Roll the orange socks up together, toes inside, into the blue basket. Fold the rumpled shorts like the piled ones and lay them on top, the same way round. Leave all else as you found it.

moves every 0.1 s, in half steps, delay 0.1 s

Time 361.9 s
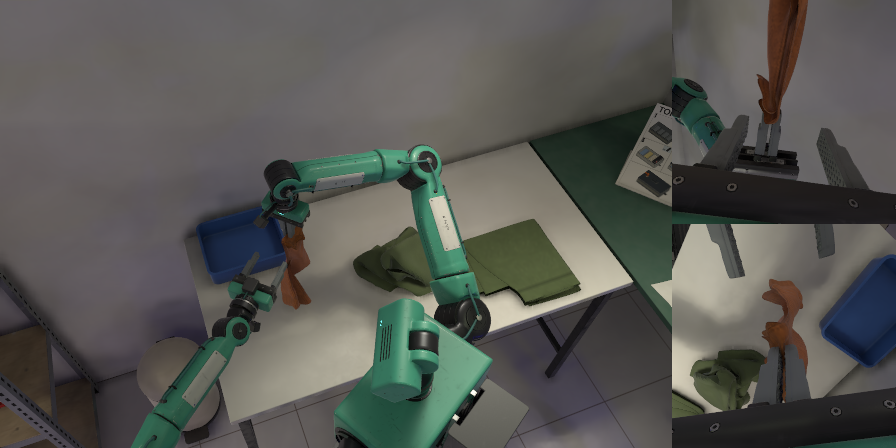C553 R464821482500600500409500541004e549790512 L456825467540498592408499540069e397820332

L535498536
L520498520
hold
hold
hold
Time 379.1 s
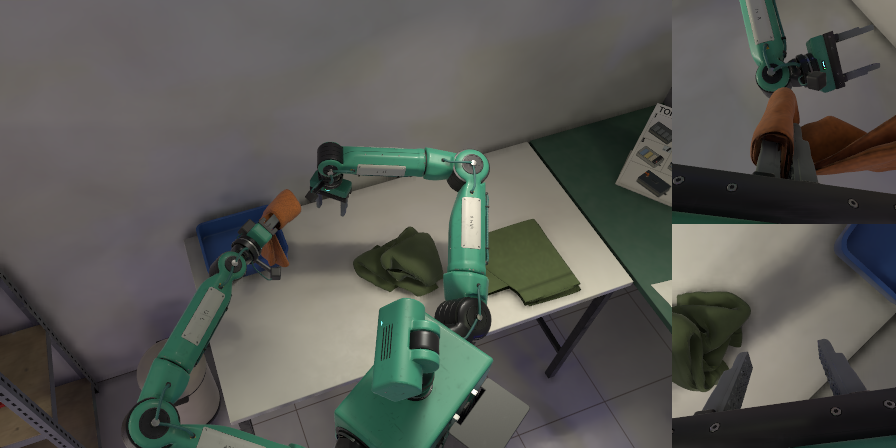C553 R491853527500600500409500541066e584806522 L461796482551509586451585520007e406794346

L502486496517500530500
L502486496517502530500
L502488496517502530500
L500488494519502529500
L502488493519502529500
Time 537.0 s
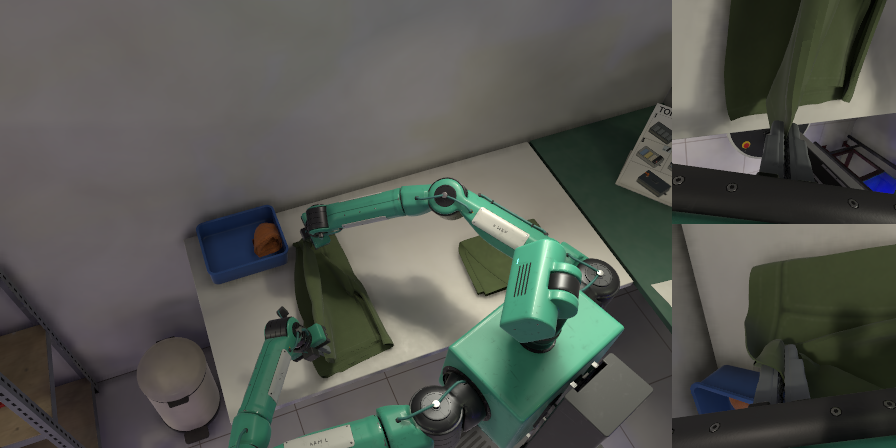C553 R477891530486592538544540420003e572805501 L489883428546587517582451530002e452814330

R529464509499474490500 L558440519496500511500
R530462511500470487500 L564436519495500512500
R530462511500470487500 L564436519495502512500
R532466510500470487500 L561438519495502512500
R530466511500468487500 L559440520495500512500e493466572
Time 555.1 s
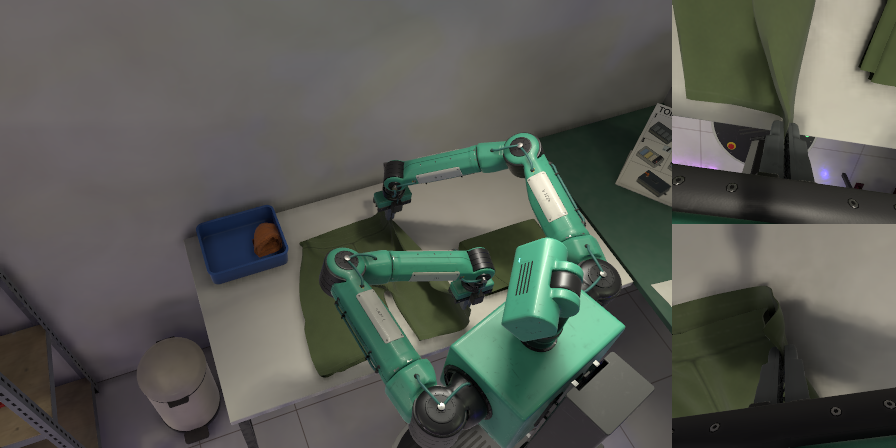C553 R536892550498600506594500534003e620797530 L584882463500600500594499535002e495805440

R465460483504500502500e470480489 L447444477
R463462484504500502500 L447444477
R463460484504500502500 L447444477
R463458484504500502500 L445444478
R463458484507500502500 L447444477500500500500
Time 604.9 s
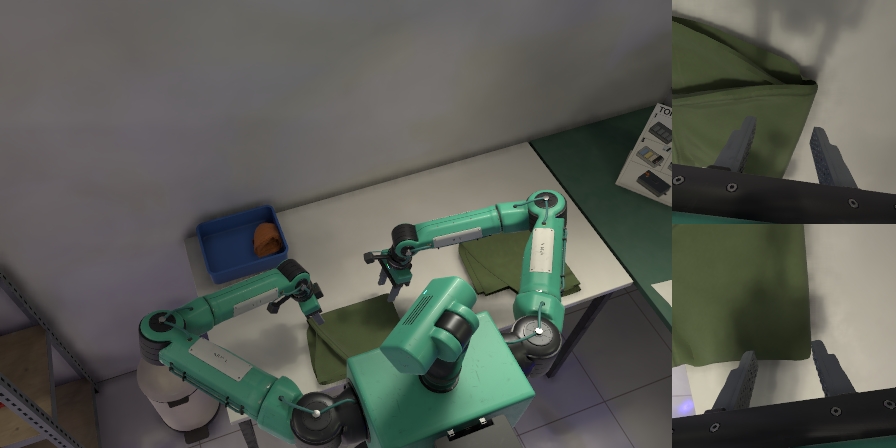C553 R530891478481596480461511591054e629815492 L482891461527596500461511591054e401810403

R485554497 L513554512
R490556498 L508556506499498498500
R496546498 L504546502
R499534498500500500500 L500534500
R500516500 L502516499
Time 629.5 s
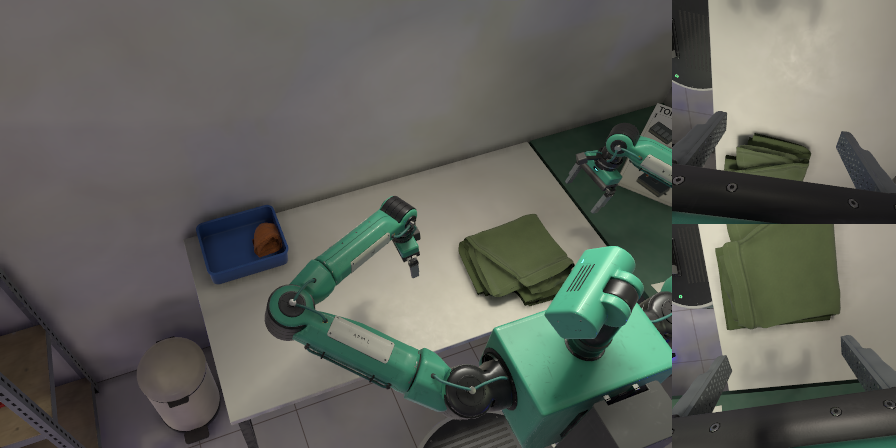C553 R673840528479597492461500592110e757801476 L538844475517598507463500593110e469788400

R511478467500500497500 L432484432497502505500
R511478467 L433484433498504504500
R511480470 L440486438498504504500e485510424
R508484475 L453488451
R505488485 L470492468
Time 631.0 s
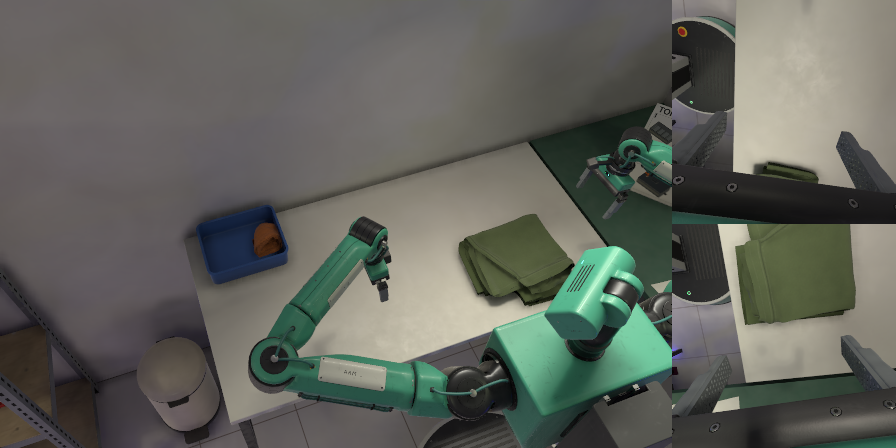C553 R676835520481598492461500592110e760801471 L521840458513599504466500594110e464792377

hold
hold
hold
hold
hold
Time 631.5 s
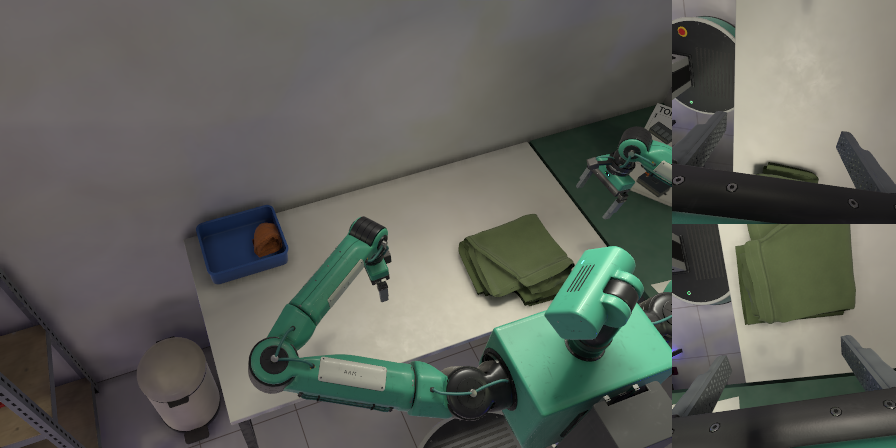C553 R676835520481598492461500592110e760801471 L521840458513599504466500594110e464792377

hold
hold
hold
hold
hold
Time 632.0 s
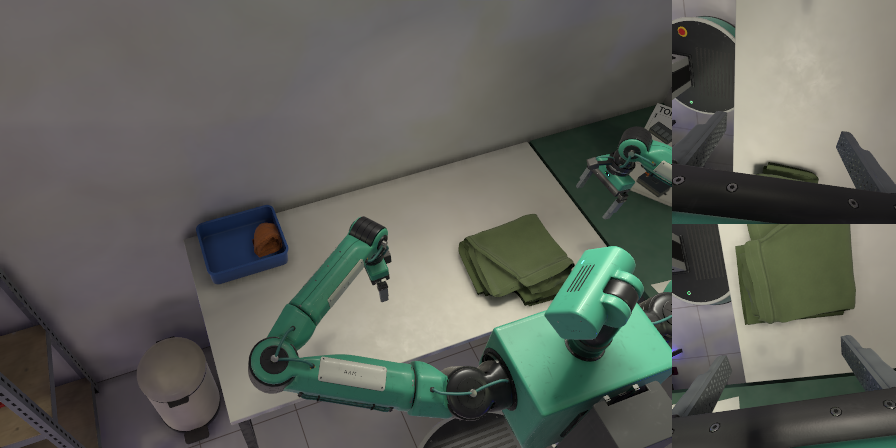C553 R676835520481598492461500592110e760801471 L521840458513599504466500594110e464792377

done
